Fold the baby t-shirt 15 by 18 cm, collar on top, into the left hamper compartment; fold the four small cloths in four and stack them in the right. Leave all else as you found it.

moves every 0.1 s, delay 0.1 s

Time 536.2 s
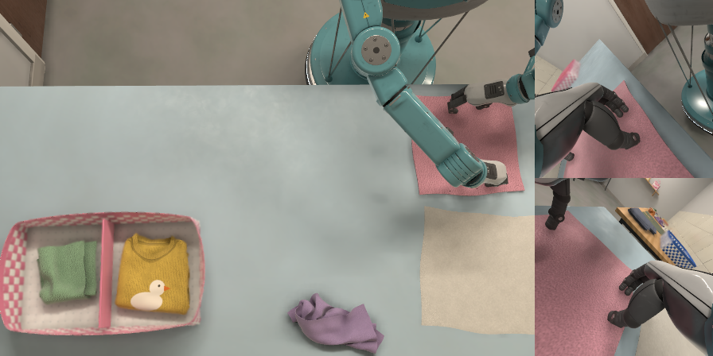C576 R619807326501600500600499501045t515517624i521576625m504577625e550745376 L618807372498600500600502502045t515483624i521423625m504423625e705756405

hold
L500501500
R500502500
R500503500 L500502500
R501503500 L500502500
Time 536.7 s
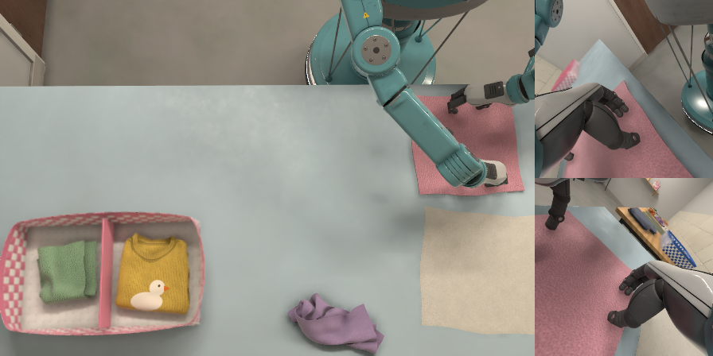C576 R619808326501600500600499501045t515517624i521576625m504577625e550745376 L618808372498600500600502502045t515483624i521423625m504423625e705756405

R501502500 L500502500
R500503500
R500503500 L500502500
R500503500
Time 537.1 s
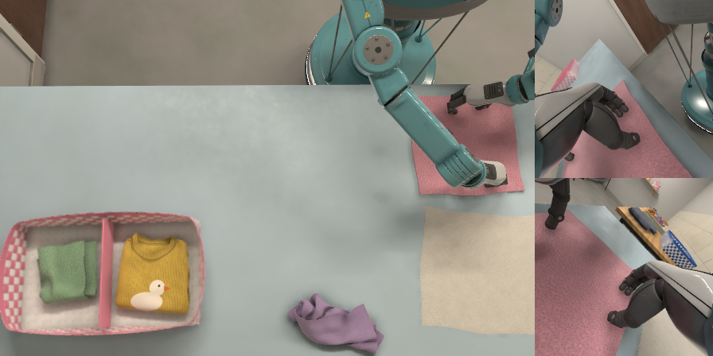C576 R619808326501600500600499501045t515516624i521576625m504576625e551745377 L618808372498600500600502502045t515483624i521423625m504423625e705756405

Rm500501500 L500502500
Rt500501500 L500503500
R499503500i500501500 Li500500501
hold
Rt501501501 Lm500499501
R500504500
Rt501501501
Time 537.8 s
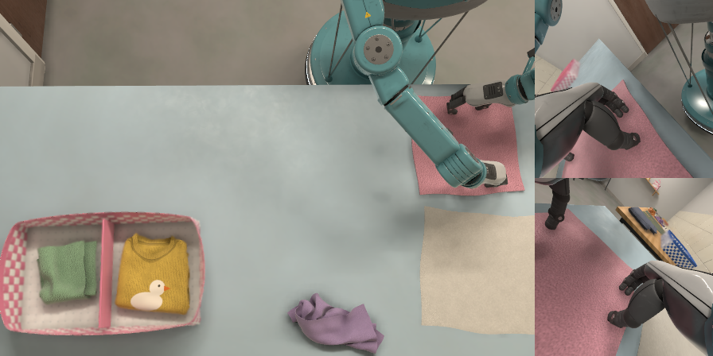C576 R619808326501600500600499501045t515516625i521577625m504577625e551745377 L618808372498600500600502502045t515483624i521424626m504424625e705756405

hold
Rt501502500
R499504500t500507499i500495500m500496500 Lt500495500i500506500m500505500
R499503500
Ri500495500m500495500 L501502500i500506500m500505500
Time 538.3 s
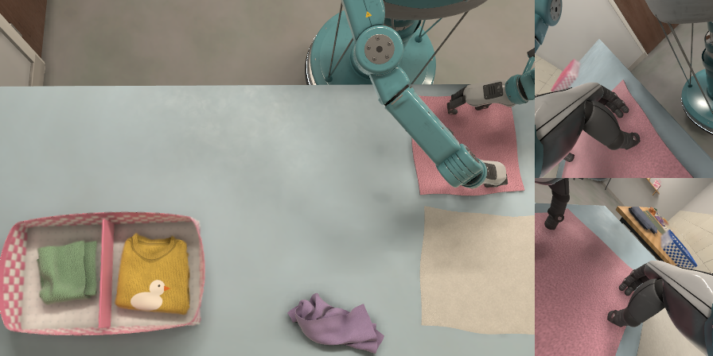C576 R619808326501600500600499501041t515518625i521575625m504575625e552745377 L618808372498600500600502502041t515482624i521426626m504426625e705756405

Rt500504500i500495500m500496500 Lt500496500i500507500m500505500
Rt500503500i500495500m500496500 Lt500496500i500507500m500505500
Rt500504500i500495500m500496500 Lt500496500i500507500m500505500
Rt500504500i500495500m500496500 L500503500t500496500i500507499m500505500
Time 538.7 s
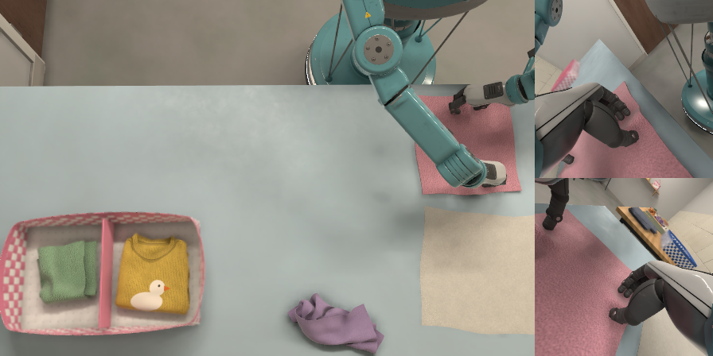C576 R619808326501600500600499501031t515523624i521568625m504569625e551745377 L618808372498600500600502502029t515478624i521434626m504433625e705756405

R500504500t500504500i500495500m500496500 Lt501495500i500507499m500505500
Rt500504500i500495500m500496500 Lt501495500i500507500m500505500
R499503500t500505500i500494500m500496501 Lt501495500i500505500m500505500
Rt500505500i500494500m500496501 Lt500495500i500506500m500505500
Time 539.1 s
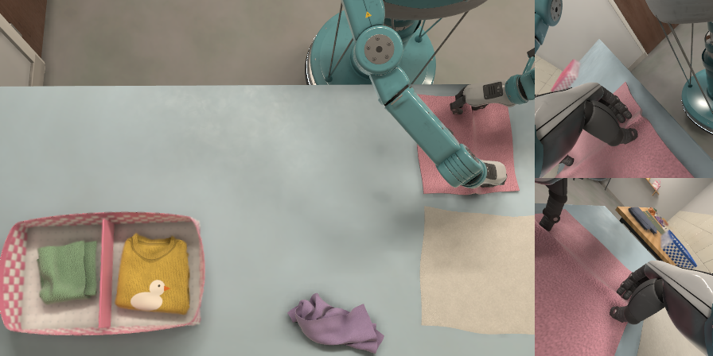C576 R619808326501600500600499501024t515525624i521563626m504565625e552745377 L618808372498600500600502502020t515474624i521441626m504438625e705756405

Rt500505500i500494500m500495500 Lt500494500i500507500m500505500
Rt500505500i500494500m500495500 Lt500494500m500505500
Rt500505500i500493500m500495500 L501503500t500493500i500508499m500505500
R499504500t500506500i500493499m500495500 Lt501497500i500508498m500505500
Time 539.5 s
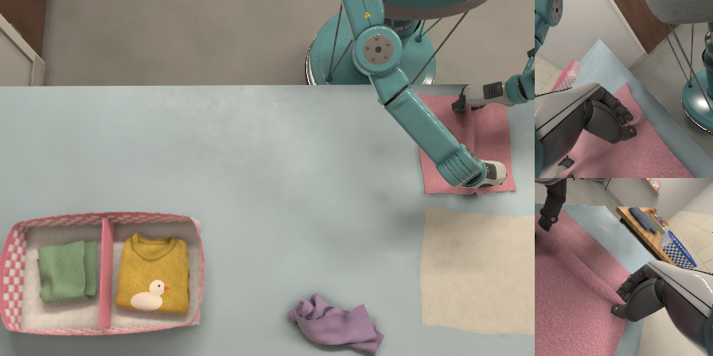C576 R619808326501600500600499501013t515530625i521557626m504559625e551745377 L618808372498600500600502502011t514470625i521446627m504444626e705756405

Rt500507500i500491499m500495500 Li500507498m500506500
Rt500502499i500496499m500495500 L501503500m500507499
Rm500495500 Lt501494499i500501500m500502499
Rm500494499 Lt502482496i499508497m500505497
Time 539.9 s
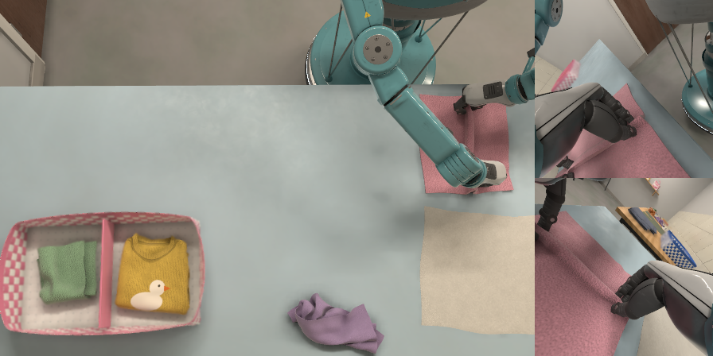C576 R619808326501600500600499501009t515530625i522554626m504554626e551745376 L618808372498600500600502501006t514471625i521452625m504447627e705756405

R499503499m500494499 Lt503471490i498516493m500509495
Rt500509498i499494498m500497498 Lt505464484i497521489m501513493
R499504499500500500500t501521494i498487495m500494496 Lt505464484
Rt503531488i498480491m501491494
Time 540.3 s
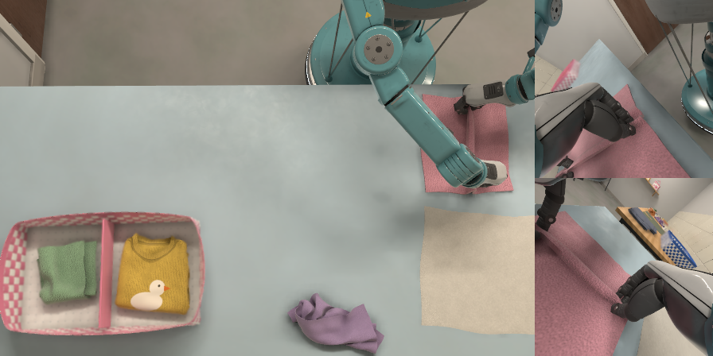C576 R619808326502600500600498501002t516534624i521551625m504551625e551745377 L618808372498600500600502502000t514467625i521453625m505451624e705756405

Rt503530487i498480490m501491495 Lt505466485
Ri499480490m501490495 Lm499508496
hold
R499504500t502529487i498479490
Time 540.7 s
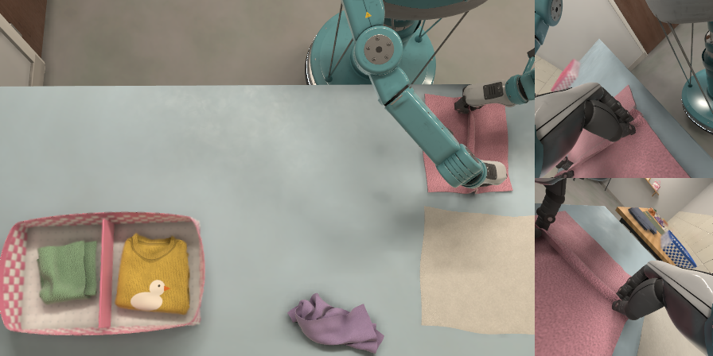C576 R619808326502600500600498501000t517535624i521550625m506551625e551745377 L618808372498600500600502502000t514467625i521452625m505452624e705756405

Rt502530487
hold
Ri498479489m499489494
Ri498478489 L501504501
hold
R498503500 L500503500
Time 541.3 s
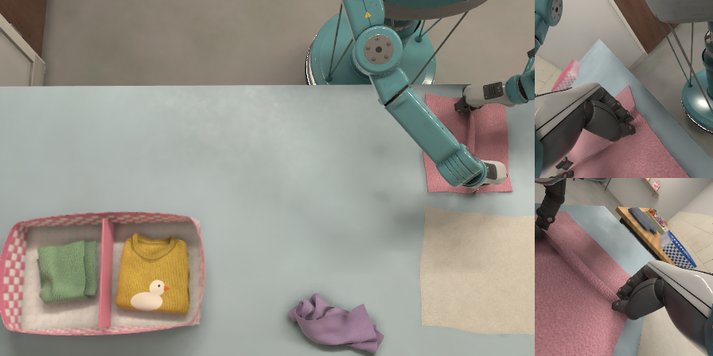C576 R619808326502600500600498501000t517535624i521550626m507551625e551745377 L618808372498600500600502502000t514467625i521452625m505452624e705756405

hold
R498504499
L501503501
hold
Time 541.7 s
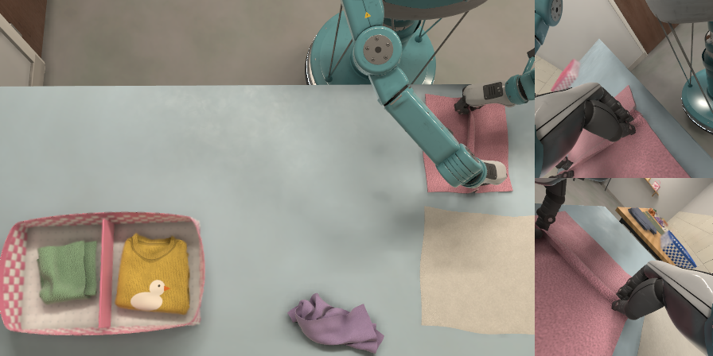C576 R619808326502600500600498501000t517535624i521550626m507551625e551745377 L618808372498600500600502502000t514467625i521452625m505452624e705756405

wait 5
R499503499 L500501501
R499500499 L500499501
R499496500 L500495500
R499492500 L500491500
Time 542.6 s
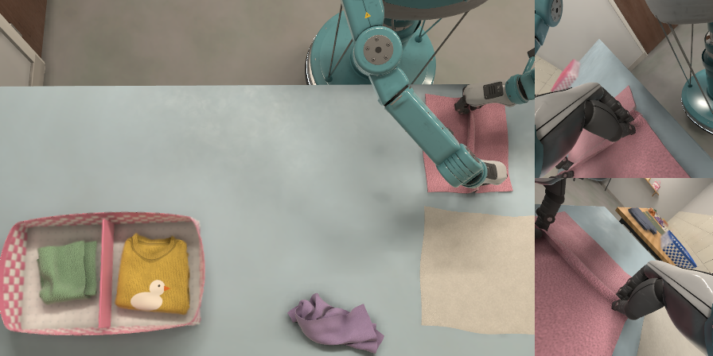C576 R619808326501600500600498501001t517535624i521550626m507551625e551745377 L618808372498600500600502502000t514467625i521452625m505452624e705756405

R500487499500500501500m498488494 L499487501t505466485i497521489
R501484499 L499485501500501499500
R501483500t502531486 L499484500
R500483500 L498483500t505465485m500508496
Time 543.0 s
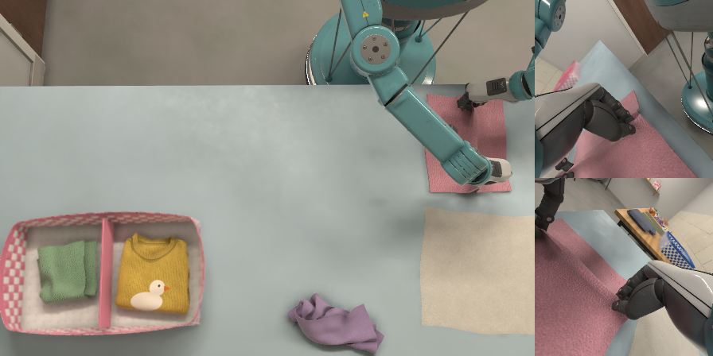C576 R619802326500600500600500501000t517535624i521550625m505550625e549743375 L618802372499600500600501501000t514467625i521452625m505452624e705754404

R500483499 L498483500
R500483500 L499483501501500499500m501508496
R500482500 L499482500501500498500m502508496
R498481499500500499500 L498481500500500498500
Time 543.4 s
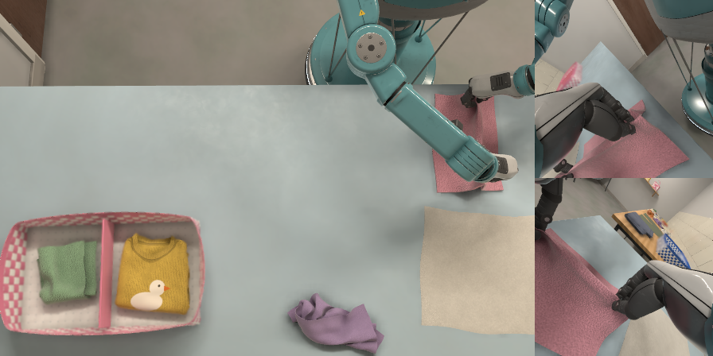C576 R619795326501600500600499501000t517535624i521550626m505550625e547740374 L617795372500600501600500501000t514467625i522452625m504452624e705752402

R497479500500500497500 L497479500500500497500
R497477500500500496500 L497477500500500496500
R496478499500500495500e485492496 L496478500500500495500t505465484
R495481500500500494500e484494496 L496480501500500494500
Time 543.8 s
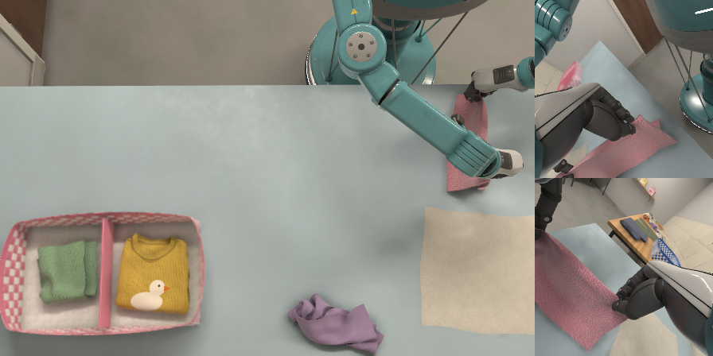C576 R618786326505600500600495501000t517535624i521550626m505550626e542737372 L616785372505600500600495501000t514467625i522452625m503453624e703748398

R495485500500500494500 L495485500501500494500
R494490499500500493500 L494490500500500494500
R493497499500500493500 L493496500500500493500
R491501500501500493500 L491500500500500493500
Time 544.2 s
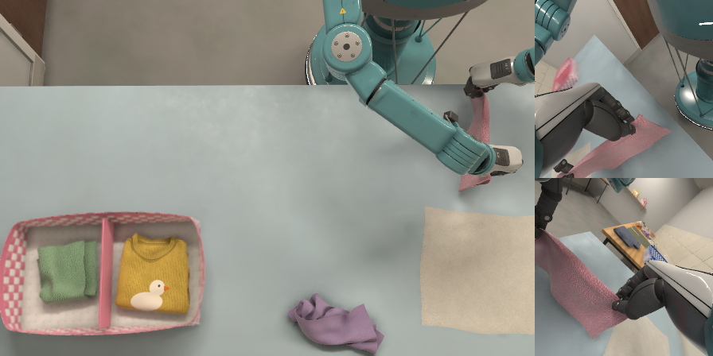C576 R617780326514599500599486501000t517535624i521550626m504550626e535736371 L614780372514599500599486501000t514467625i522452625m503453624e698744392

R488504500501500492500 L488503500500500492500
R486505499500500491500 L486506500500500491500
R483506499500500491500 L484506500500500491500
R483507499500500491500 L483507500500500491500
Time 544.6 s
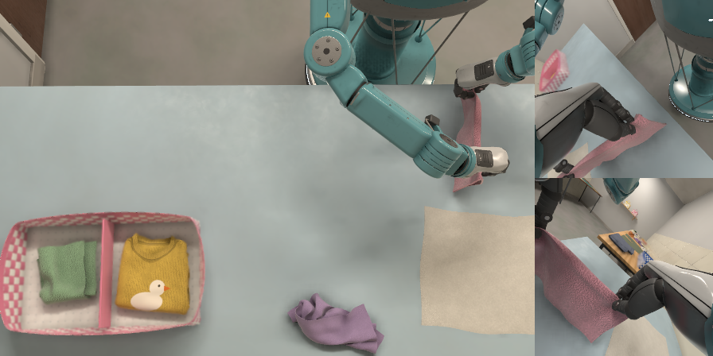C576 R611782326527596500596473501000t517535624i521550626m504550626e525743373 L609781372528596501596472501000t514467625i521453625m503453624e687743383

R483508499500500491500 L483507500500500492500
R484508500500500492500 L483508500500500493500t505464484
R484509499500500493500 L484509500500500493500
R485510499500500494500 L485510500500500494500m502508496
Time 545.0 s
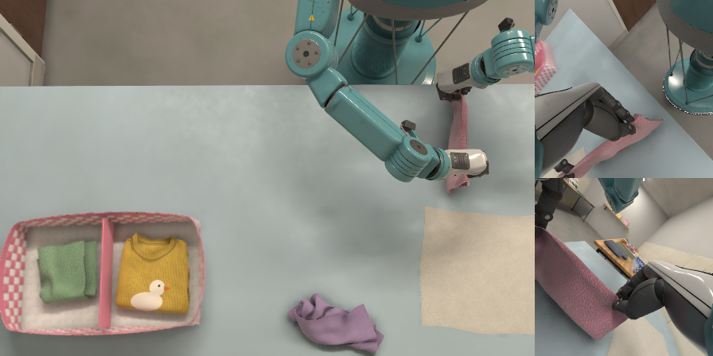C576 R604785326539592500592461501000t517536624i521551626m504550626e518750377 L602785372539592501592461500000t514467625i521453625m503453624e675742378

R485512499500500494500 L485511500500499494500
R485512500501499494500 L485512501500500495500
R484513499501500495500 L484513501500500495500
R485514499500500496500e492508506 L484514501500500496500
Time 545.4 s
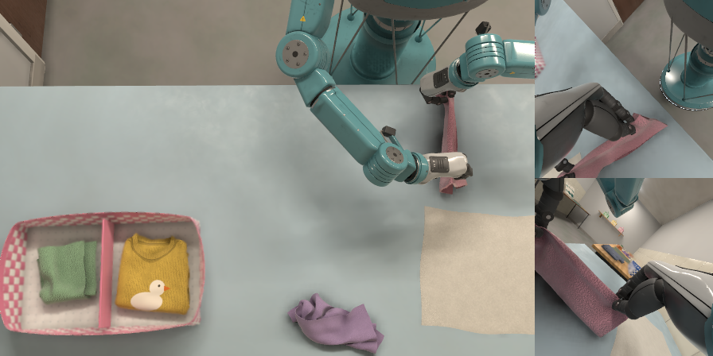C576 R598790326546589501589454501000t517536624i521551626m504551626e514756380 L596789372546589501589454501000t514467625i521453625m503454624e666743375

R485514500500500497500m501488493 L484514500500500497500
R484514499500500497500 L485514500500500497500
R484513499500500497500 L484514501500500498500e481502499
R484513499500500498500t502531486 L483514501500500498500
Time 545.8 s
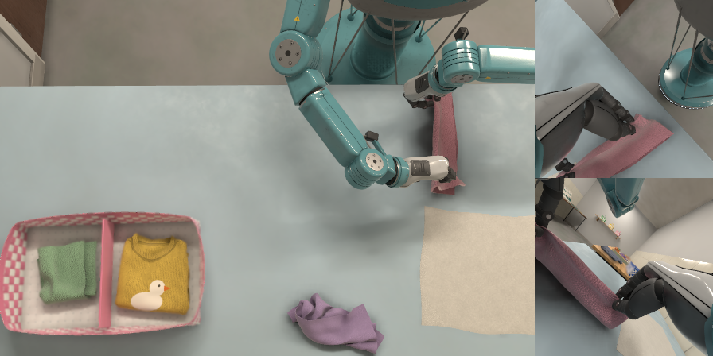C576 R592795326551586501586449501000t517536624i521551626m503550626e511759383 L590795372551586501586449501000t514467625i521453625m503454624e657745375

R483514499500500499500 L483514500
R482514499500500499500i497477488 L483514500500500499500
R482513499500500499500 L482513500
R483512499500500499500 L482513501
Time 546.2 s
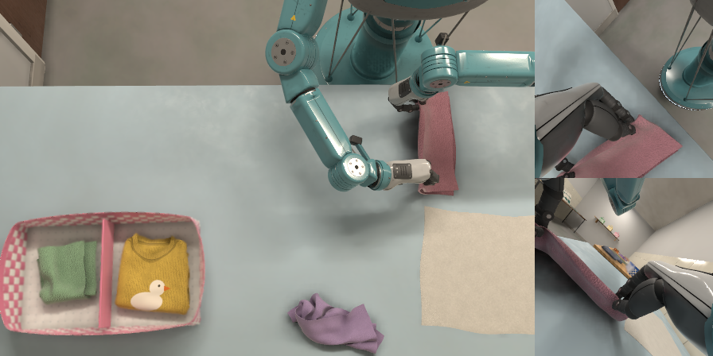C576 R585800326552585501585448501000t517536624i522551626m503550626e510761384 L583800372553585501585447501000t514467625i521453625m503454624e651746375

R485511500500500499500 L484512501500500500500
R486510499 L486510500
R487508499 L486508500
R488506499 L487507501
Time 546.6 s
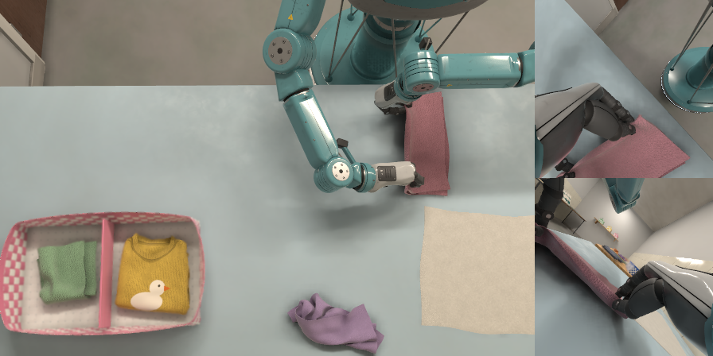C576 R579805326553585500585447501000t517536624i522551626m503550626e509763386 L577804372553585501585447501000t514467625i521453625m503454624e643748376

R488505500 L487506501
R488505500 L488506500
R491504499 L491505500
R495503499 L494503501
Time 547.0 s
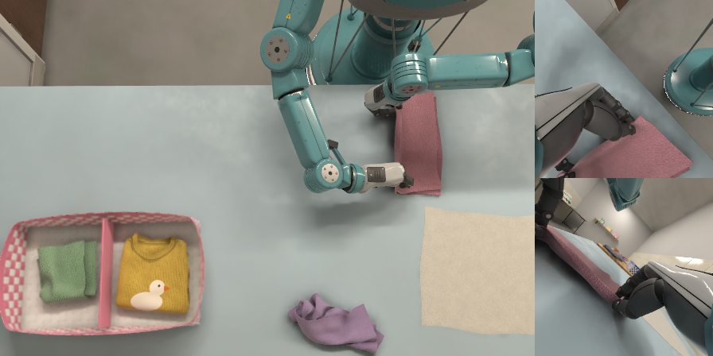C576 R573807325553585500585447501000t517536624i522551626m503550626e507763387 L571807372553585501585447501000t514467625i521453625m503454624e637749377

R498501500
hold
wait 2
Rt501526489i497481491m502492495 Lt504469487i497516492m502504498
R500500499t499506498i498501499m501508500 L500500500t502489496i499496500m501490501
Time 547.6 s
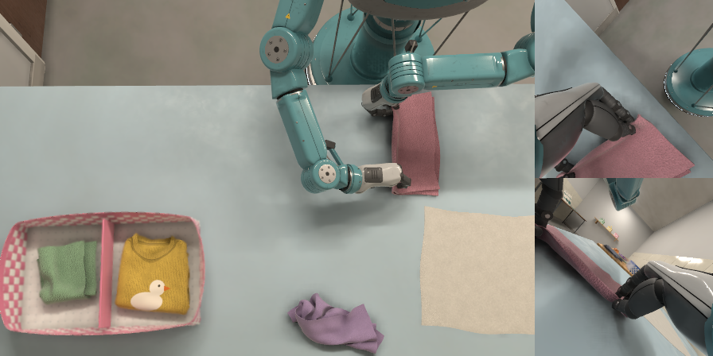C576 R573808326553585500585447501000t517536624i522551626m503550626e507763387 L571807372553585501585447501000t514467625i521453625m503454624e636750378

Rt498483501i500523501m500525502 Lt501512499i501474502m499471503
Rt498474501i500528500m499529501 Lt501522500i501468501m500471502
Rt498471500i500527498m500521499 Lt501527500i499473499m501478499
Rt498474499i500514498m500512498 Lt500515500i499481499m501485500
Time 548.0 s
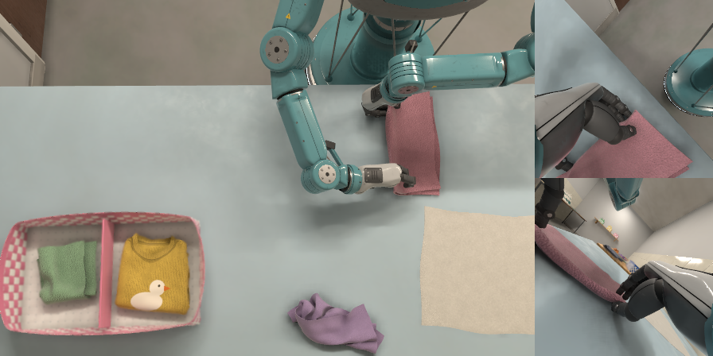C576 R573807325553585500585447501033t516526624i521574627m504575627e507763386 L571807372553585501585447501034t515480625i522432626m503431625e636749378

Rt499476499i500505499 Lt500505500i499482499m501483500
Rt499477500 Li500483500m501483501
Rt499478500 Lt500499500i500483500m501483501
Rt499478500i500499500 Li500483500m501485501
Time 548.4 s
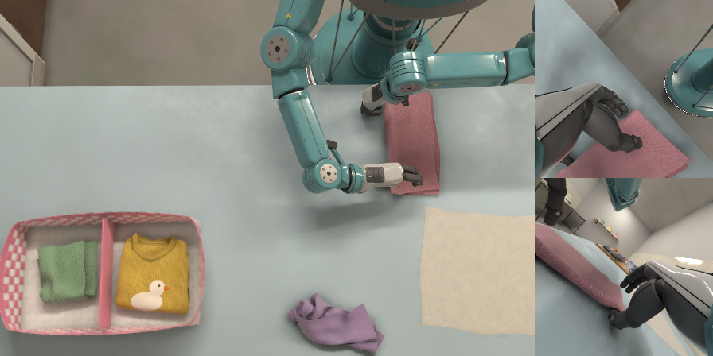C576 R573806325553585500585447501051t516517623i521583625m504583625e507763386 L571806372552585501585448501052t515490625i521423624m505422623e637749377

Rt498478499 Li500483500m500486501
Lm500486501
Rt498479499 Li501483500m499486502
Rt498479499 Li501482500
Li501482500
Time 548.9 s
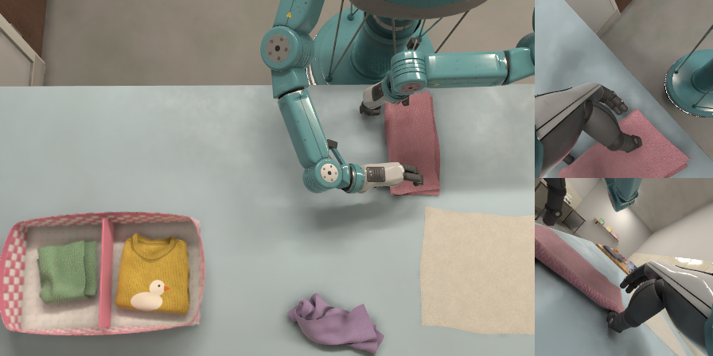C576 R574805325553585500585447501054t516513623i521582625m504583625e507762386 L571805372552586501586448501055t515489624i521420624m505417624e637749377

Rt498480499 Li501482500m499487502
Rt499482499 Li501481500m499488503
Rt499483499 L499508499501500498500
Rt499484498
Rt499485498 L500509499i501481499m499488502
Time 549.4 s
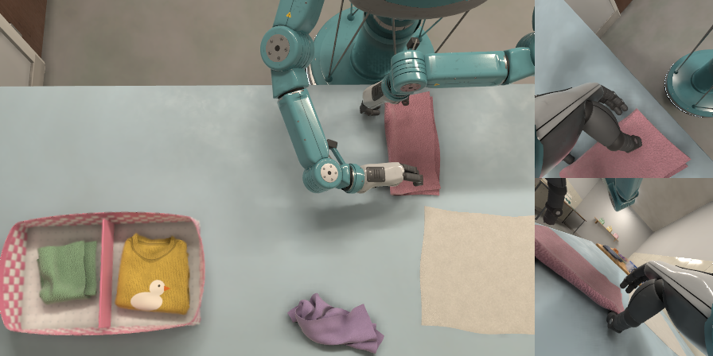C576 R573805325553585500585447501054t516514622i521582625m504583625e507762386 L570805372552585501585448501055t515489624i521420626m504417625e636749377

hold
Li501480499
Li502480498
hold
hold
Li501480498m498489501
hold
Li501480498
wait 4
Lm499489500
Li501479498
Lm499490500
hold
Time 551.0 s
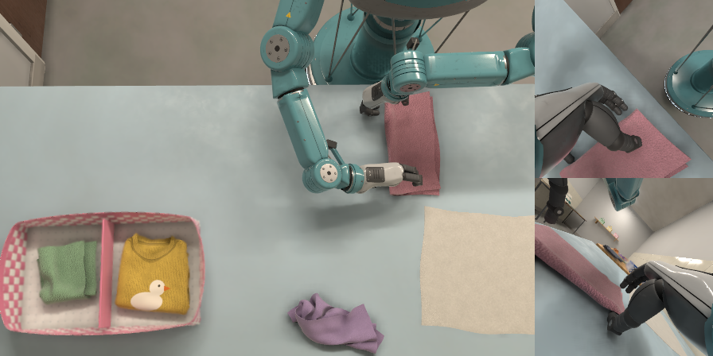C576 R573806325553585500585447501054t516513621i521582625m504583625e507763386 L570805372552586501586448501057t515489624i521418625m504416625e636749377

Rt500486500 Lm500491501
Lm500492501
Li501479498
hold
Lm500493502
hold
hold
Lm500493501
hold
Lm501494501
hold
Li500478498
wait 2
Rt499486500 Lm500495501
R497507501 L501509500
R497506501 L501508500i499478498
R497505501 L500507499m501496501
R497504501 L499506499
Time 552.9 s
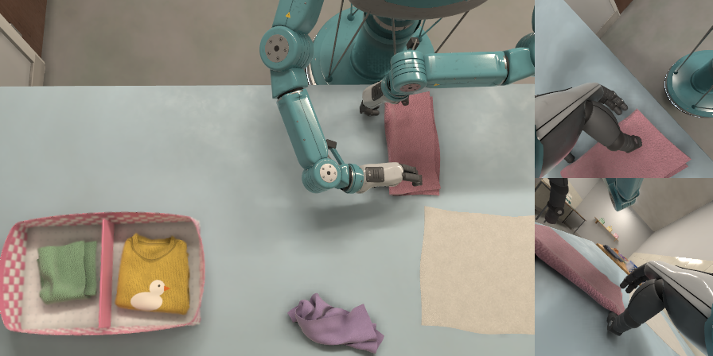C576 R573805325553585500585447501055t515512621i521582625m504583625e507763386 L570805372552586501586448501057t515489624i521417626m504416626e636749377

R497502501 L498505499i500479497m501497500
R496501500 L498503499m500498500
R496499500 L498500499i500481497
R496496501501501501500t500491499e491496501 L499497499500499500500m499502499
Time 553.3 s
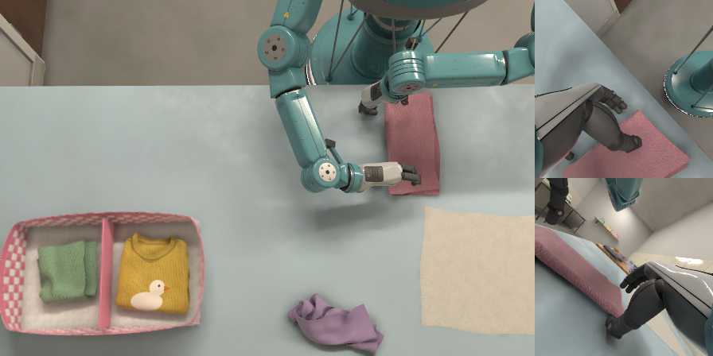C576 R572804325553585500585447501063t515505621i521582625m504583625e505762387 L570804372553585501585447500062t515489624i521410625m505413626e635748377

R496492501501502502500 L500493499499498502500i500489498m500504499
R497488502501504505500t500503502 L502489498499496506500i500496499
R498485503501506507500t500509504 L505486496500493509500i500512502m500502500
R498484503501507509500t500510503 L506485496500492510500i500517502
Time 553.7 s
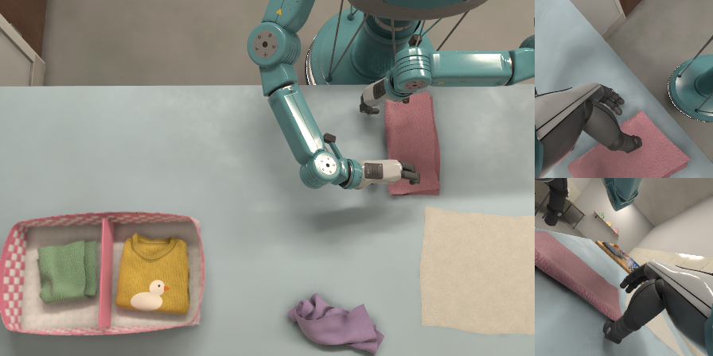C576 R570801326548588499588452496067t515501622i521582625m504583625e500760388 L570800371547588503588453505065t515489624i521400624m504417625e638748376

R498485503502507509500t500508502 L506486496499492511500i500515501
R499487503502506508500 L504488496500493510500e522500498
R499491502501505506500 L504491497500494507500i500503500
R499495501500503503500 L502495498500496504500
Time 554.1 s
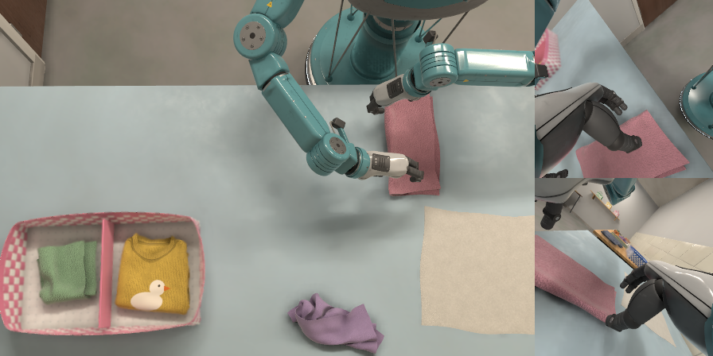C576 R569794327535594496593465486057t515510625i521582625m504583625e492754389 L572794370532594507593467516057t515489624i521417625m504417625e650748375

R499498501500501501500t500501500
L500500500
R500501500
hold
hold
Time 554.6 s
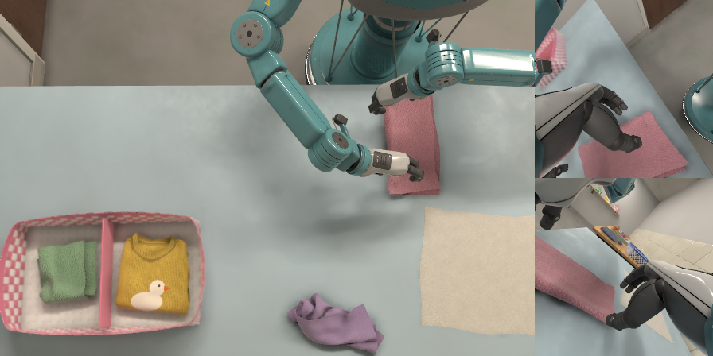C576 R569794327534594496593466485056t515511625i521582625m504583625e491753389 L572793370530595508593469517056t515489624i521417625m504417625e651748375

hold
R500501500 L500501500
hold
R500501500
L500501500
hold
L500501500500500501500
R500500501501502501500 L502500500500499501500
R500500502501503501500 L504499499500497501500
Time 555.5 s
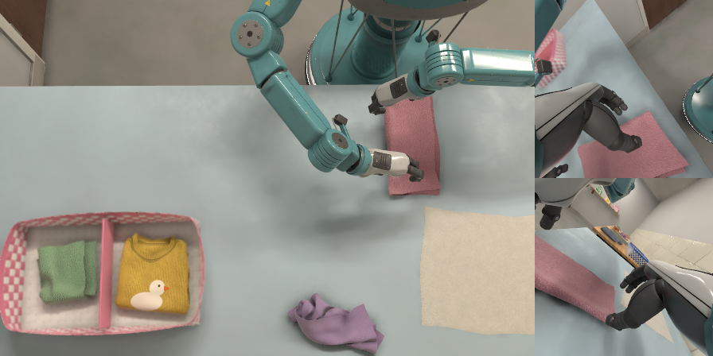C576 R569794327534594496593466485056t515511625i521582625m504583625e491753389 L572794370530595508594469517056t515489624i521417625m504417625e651748375

R499499503502505501500 L508499498500494502500
R499498505503508502500 L511499497500492504500
R499497507503511503500e487489505 L514499496500489505500
R499498508504512503500e486488506 L516498496500487505500
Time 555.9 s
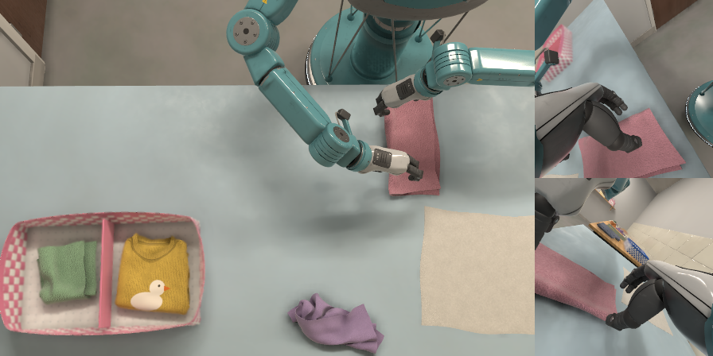C576 R569793329531595496592469475056t515511625i521582625m504583625e487751391 L575793369525596510593473526056t515489624i521417625m504417625e658750376

R499498509505514503500e486488506 L518498495500486506500
R499498510505515503500e487488505 L519498494501485506500
R499497511505515502500 L519498494501484507500
R499497512505516502500 L518498495500483507500
